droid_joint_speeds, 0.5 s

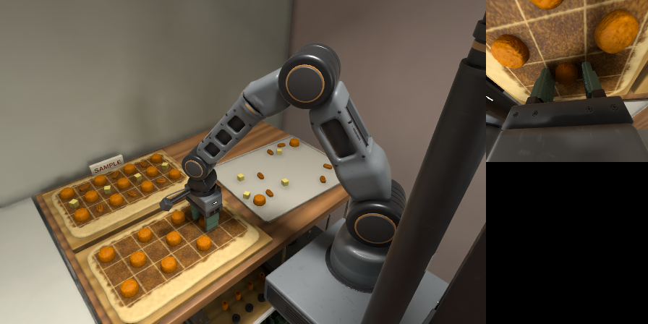R joints -27 27 115 0 38 -63, 422 187 44, 0 0 -100, 100 1 0, 49. Torso joints 487. Base. Camera -134 545 670, 62 -55 -56, -66 -75 1

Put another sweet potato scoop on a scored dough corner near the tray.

[0.13, -0.17, 0.02, 0.00, 0.15, -0.13, 0.47, 0.000, 0.000, 0.000, 0.000]
